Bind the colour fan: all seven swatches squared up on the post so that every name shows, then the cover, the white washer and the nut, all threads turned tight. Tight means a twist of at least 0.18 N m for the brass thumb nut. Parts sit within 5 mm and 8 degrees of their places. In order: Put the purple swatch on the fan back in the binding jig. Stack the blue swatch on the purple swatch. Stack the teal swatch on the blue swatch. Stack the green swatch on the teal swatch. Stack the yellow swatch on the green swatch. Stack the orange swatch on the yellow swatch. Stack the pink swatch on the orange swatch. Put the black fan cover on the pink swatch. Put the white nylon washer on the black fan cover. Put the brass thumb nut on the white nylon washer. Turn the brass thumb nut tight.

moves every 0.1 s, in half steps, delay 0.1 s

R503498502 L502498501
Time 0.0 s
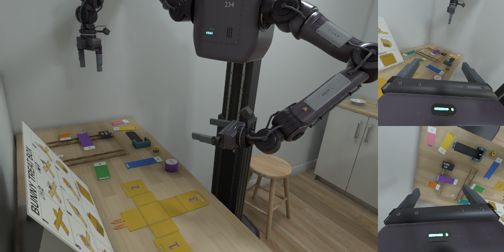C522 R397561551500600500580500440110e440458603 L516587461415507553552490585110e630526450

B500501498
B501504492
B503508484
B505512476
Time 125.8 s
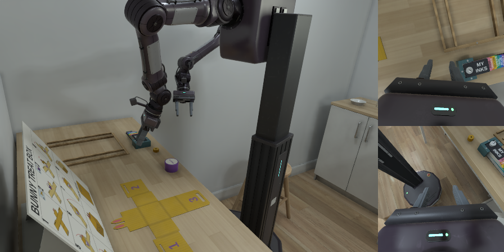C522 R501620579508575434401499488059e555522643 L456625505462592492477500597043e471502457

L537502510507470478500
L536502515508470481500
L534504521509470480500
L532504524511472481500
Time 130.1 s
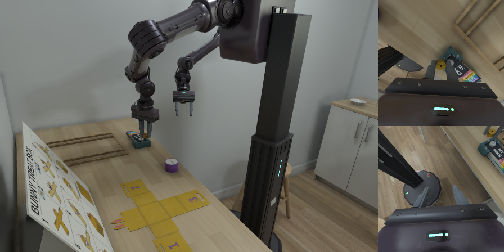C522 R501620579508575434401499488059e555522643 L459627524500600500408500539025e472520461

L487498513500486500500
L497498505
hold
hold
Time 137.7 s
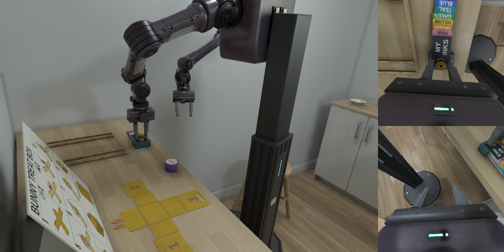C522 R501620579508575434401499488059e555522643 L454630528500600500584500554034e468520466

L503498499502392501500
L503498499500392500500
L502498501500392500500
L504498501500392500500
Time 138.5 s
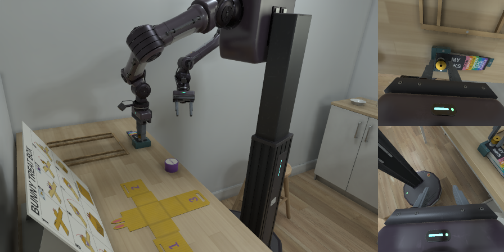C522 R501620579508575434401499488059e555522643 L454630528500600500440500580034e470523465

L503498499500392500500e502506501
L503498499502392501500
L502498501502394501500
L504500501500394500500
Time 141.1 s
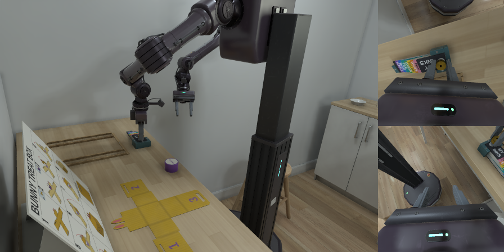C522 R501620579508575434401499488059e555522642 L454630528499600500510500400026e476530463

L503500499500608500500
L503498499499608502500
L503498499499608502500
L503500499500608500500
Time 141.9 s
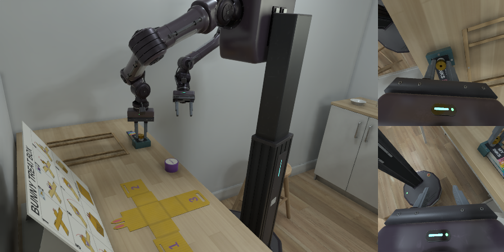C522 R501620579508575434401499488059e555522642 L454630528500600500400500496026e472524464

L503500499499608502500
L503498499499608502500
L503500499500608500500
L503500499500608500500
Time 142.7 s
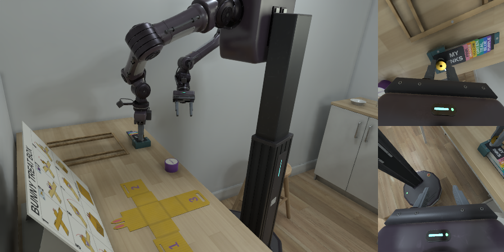C522 R501620579508575434401499488059e555522642 L454630528499600500503500600026e469521465

L503500499499608502500
L503500499499608502500
L503500499500608500500
L503500499498608499500
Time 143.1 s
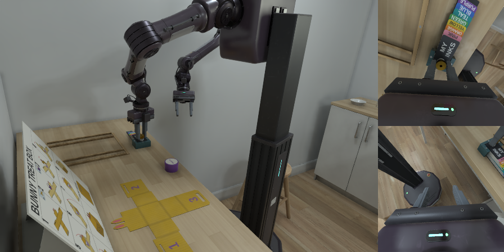C522 R501620579508575434401499488059e555522642 L454630528499600500576500565026e468520466

L503500499499608502500
L503500499499606502500
L503500499500608500500
L503500499500608500500
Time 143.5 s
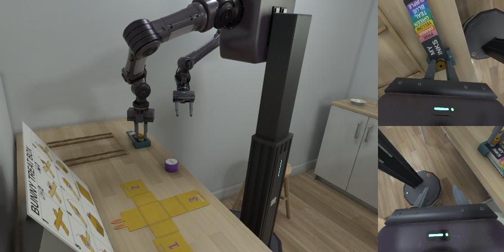C522 R501620579508575434401499488059e555522642 L454630528499600500599501490026e467519466

L503500499499600502500
L503500499499562502500
L503500499500522500500
hold
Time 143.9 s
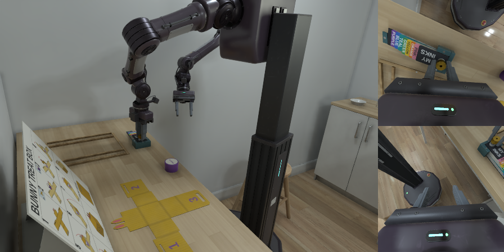C522 R501620579508575434401499488059e555522642 L454630528499600500571501430026e467518467

hold
L503500499500498500510
L503500499500498500509
hold
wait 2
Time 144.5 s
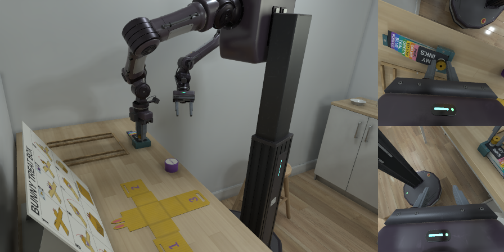C522 R501620579508575434401499488059e555522642 L454630528500600501570501428029e467518467

hold
L502496501499492502500
L502496501500454500500
L503498499500414500500
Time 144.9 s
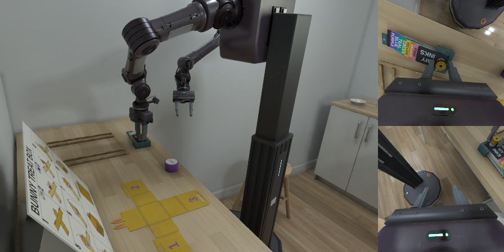C522 R501620579508575434401499488059e555522643 L454630528499600500572501430035e467518467

L503500499500396500500
L503498499502394501500
L503498499502392501500
L503498499500392500500
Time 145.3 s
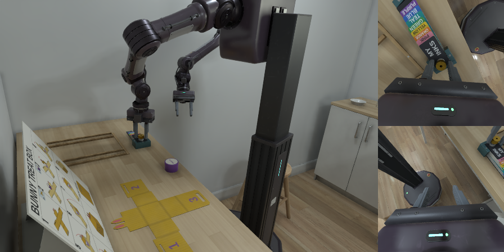C522 R501620579508575434401499488059e555522643 L454630528499600500600501495035e467519466

L503498499500392500500
L503498499500392500500
L503498499500394500500
L502498501502394501500
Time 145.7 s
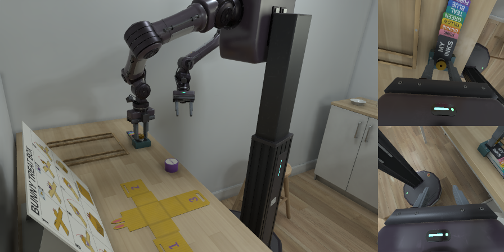C522 R501620579508575434401499488059e555522643 L454630528500600500571500570035e468520466

L504498501502392501500
L504498501500392500500e501506503
L502498501500392500500
L502498501502392501500
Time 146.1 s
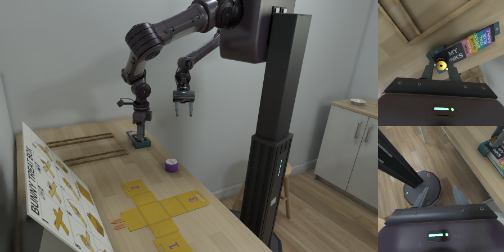C522 R501620579508575434401499488059e555522643 L454630528499600500497500600035e469521465

L503500499500392500500
L503498499500392500500
L503498499500392500500
L503498499500392500500
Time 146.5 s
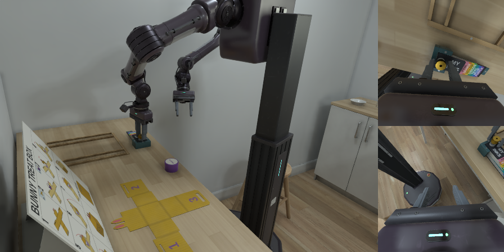C522 R501620579508575434401499488059e555522642 L454630528499600500425500566035e470523465

L503498499502392501500
L503498499502392501500
L503498499500394500500
L503498499501394498500
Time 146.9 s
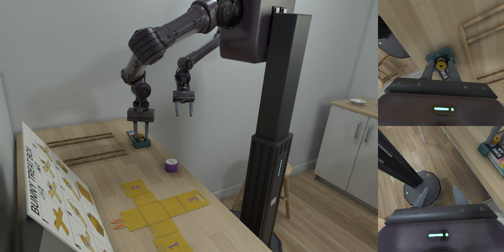C522 R501620579508575434401499488059e555522642 L454630528499600500401499489035e472525464

L503498499502392501500
L503500499500392500500
L503498499501392498500
L503498499500392500500
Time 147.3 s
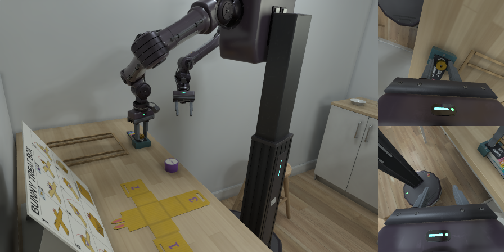C522 R501620579508575434401499488059e555522642 L454630528499600500440500420035e474527463

L503498499500392500500
L503498499500400500500e507512500
L503498499502438501500
hold
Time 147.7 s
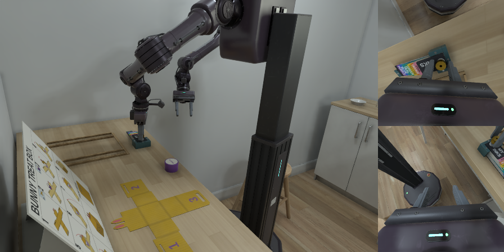C522 R501620579508575434401499488059e555522642 L454630528500600500516500401035e476530463

L503498499500498500500
hold
hold
L503500499500500500486
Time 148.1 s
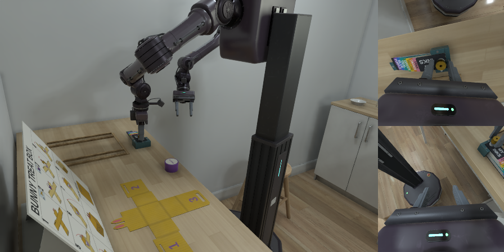C522 R501620579508575434401499488059e555522642 L454630528500600500525500403035e476530463

hold
hold
hold
hold
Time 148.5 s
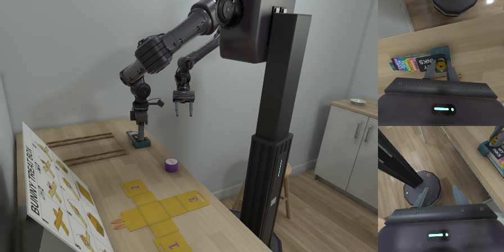C522 R501620579508575434401499488059e555522642 L454630528500600500525500403026e477530463

hold
L503498499500508500500
L503498499499546502500
L503498499499586502500
L503498499500604500500
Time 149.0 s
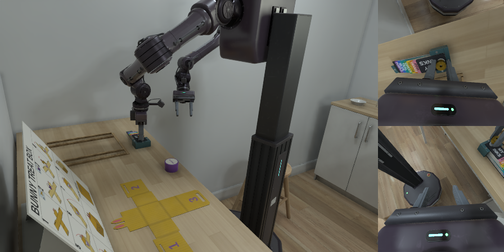C522 R501620579508575434401499488059e555522642 L454630528499600500510500401026e476530463

L503498499500608500500
L503498499499608502500
L503498499499608502500
L503498499499608502500
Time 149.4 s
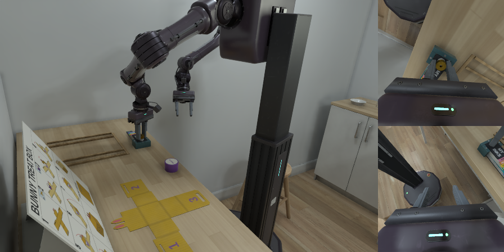C522 R501620579508575434401499488059e555522642 L454630528499600500435500424026e474526463

L503498499499606502500
L503498499497608501500
L503498499497608501500
L503498499500608500500
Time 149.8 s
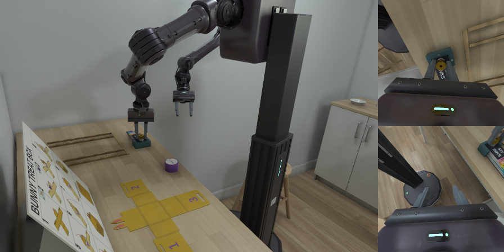C522 R501620579508575434401499488059e555522642 L454630528499600500400499496026e472524464

L503498499500608500500
L503498499499608502500
L503498499499608502500
L503498499500608500500
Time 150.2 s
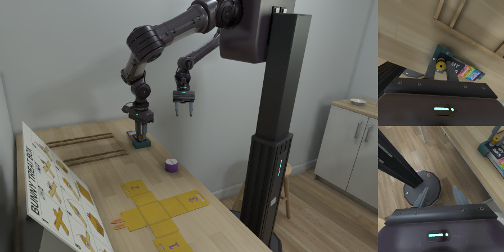C522 R501620579508575434401499488059e555522642 L454630528500600500429500571026e470523465

L503498499500606500500
L503498499500608500500
L503498499500608500500
L503498499500608500500
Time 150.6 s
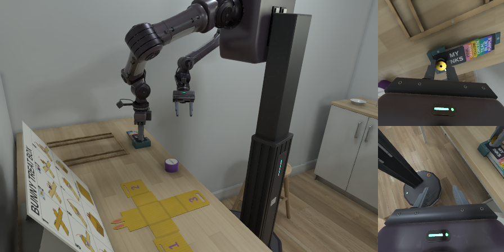C522 R501620579508575434401499488059e555522643 L454630528500600500503500600026e469521466

L503498499499608502500
L503498499499608502500
L503498499500608500500
L503498499500608500500
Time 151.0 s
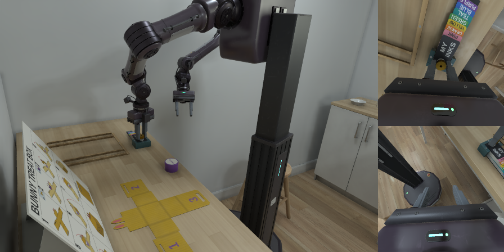C522 R501620579508575434401499488059e555522643 L454630528499600500576501565026e468520466

L503498499500606500500
L503498499499608502500
L503498499499608502500
L503498499500608500500
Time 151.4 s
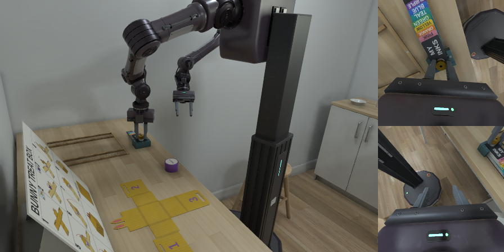C522 R501620579508575434401499488059e555522643 L454630528499600500599501489026e467519467

L503498499500600500500
L503498499500562500500
L503498499499522502500
hold
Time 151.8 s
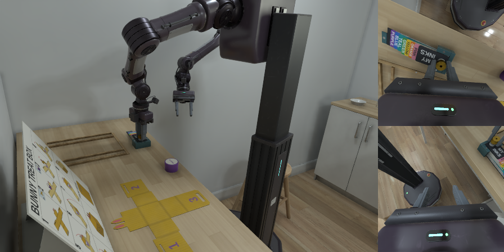C522 R501620579508575434401499488059e555522643 L454630528500600500571500430026e466518467

hold
hold
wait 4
L501498498500500500510
L501498498500500500509
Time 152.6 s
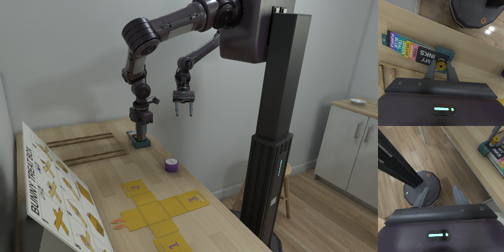C522 R501620579508575434401499488059e555522643 L454630528499600500570500429026e466518467

hold
hold
hold
hold
L504498501500476500500
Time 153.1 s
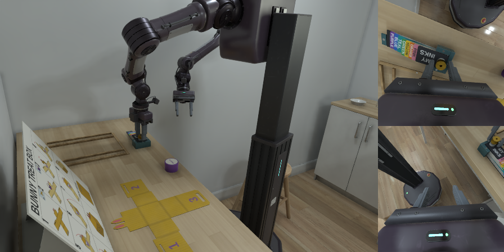C522 R501620579508575434401499488059e555522642 L454630528499600500570500429035e466518467

L504498501500432500500
L503498499502402501500
L502498501502394501500
L503498499500392500500
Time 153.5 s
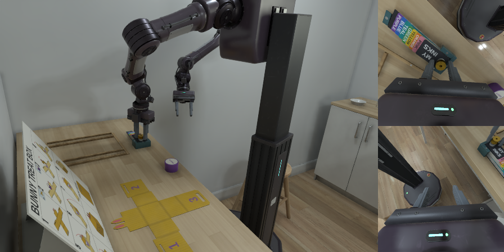C522 R501620579508575434401499488059e555522642 L454630528499600500594501466035e467518467

L503498499500392500500
L502498501502392501500
L502498501502392501500
L503498499500392500500
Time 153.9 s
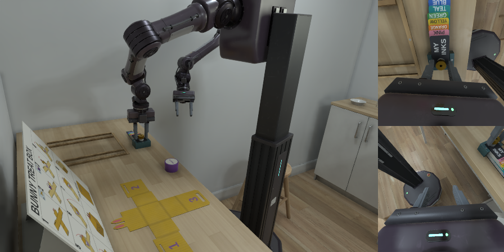C522 R501620579508575434401499488059e555522642 L454630528499600500589500545035e468520466

L503498499500394500500
L503498499502394501500
L503498499500392500500
L502498501500392500500
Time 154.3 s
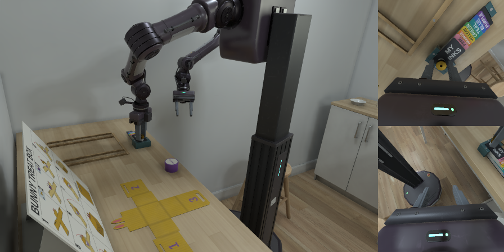C522 R501620579508575434401499488059e555522642 L454630528499600500528500596035e469521465

L502498501502392501500
L503498499502392501500e502504501
L504498498500392500500
L503498499500392500500
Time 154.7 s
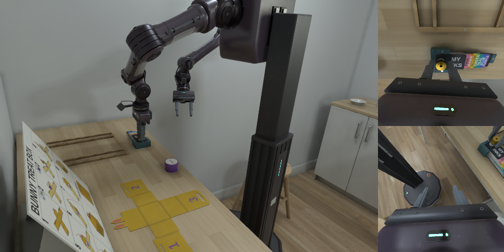C522 R501620579508575434401499488059e555522642 L454630528499600500448499586035e470522465

L503500499500392500500
L503498499500392500500
L503498499503394499500
L503498499502394501500
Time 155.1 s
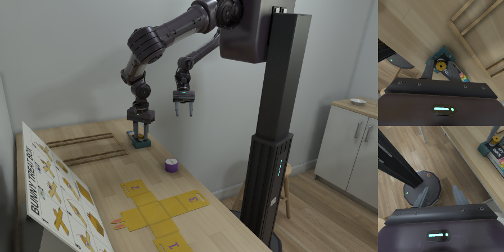C522 R501620579508575434401499488059e555522642 L454630528499600500402499520035e471524465

L503498499500392500500
L502498501500392500500
L502498501500392500500
L503498499501392498500
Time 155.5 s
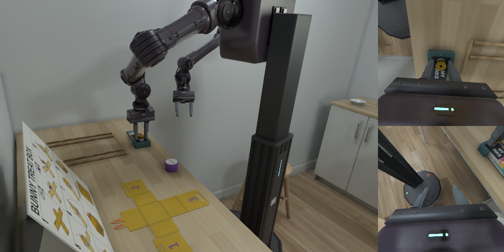C522 R501620579508575434401499488059e555522642 L454630528499600500418499442035e473526464

L503498499502392501500
L503498499502392501500
L503498499500392500500e509516501
L503498499500418500500
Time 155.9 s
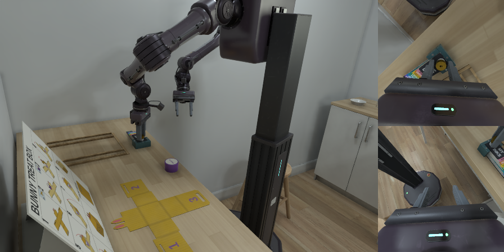C522 R501620579508575434401499488059e555522642 L454630528499600500487500401035e476529463

L503498502500462500500
L503498499500490500500
hold
L503498499
